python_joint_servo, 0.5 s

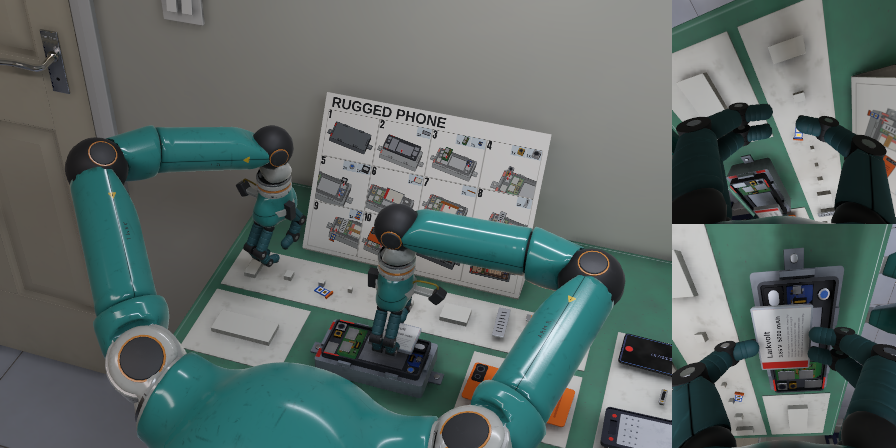R joints 125 49 -76 112 102 -88 -89, 426 -25 59, 0 0 -100, -100 2 0, 49, tips 0 -34 131, 12 32 132, -12 32 132. L joints 147 71 -116 98 -64 75 26, 536 228 77, 0 1 -100, 94 -34 -1, 23, tips 0 20 130, 12 -19 131, -12 -20 131. Torso joints 350. Base. Camera -754 -376 1331, 72 27 -64, 34 -94 -2
right.servo_j([2.179, 0.863, -1.332, 1.955, 1.777, -1.542, -1.548])
right.gripper.move(0.049)
right.move_thumb(0.000, -0.034, 0.131)
right.move_index(0.012, 0.032, 0.132)
right.move_middle(-0.012, 0.032, 0.132)
left.servo_j([2.566, 1.245, -2.031, 1.714, -1.116, 1.305, 0.455])
left.gripper.move(0.023)
left.move_thumb(0.000, 0.020, 0.130)
left.move_index(0.012, -0.019, 0.131)
left.move_middle(-0.012, -0.020, 0.131)
torso.move(0.350)
base.move(0.000, 0.000, 0.000)

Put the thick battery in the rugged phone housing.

right.servo_j([2.184, 0.837, -1.354, 1.998, 1.770, -1.507, -1.490])
right.gripper.move(0.034)
right.move_thumb(0.000, -0.028, 0.129)
right.move_index(0.012, 0.029, 0.131)
right.move_middle(-0.012, 0.028, 0.131)
left.servo_j([2.566, 1.245, -2.031, 1.715, -1.117, 1.305, 0.455])
left.move_middle(-0.012, -0.019, 0.131)
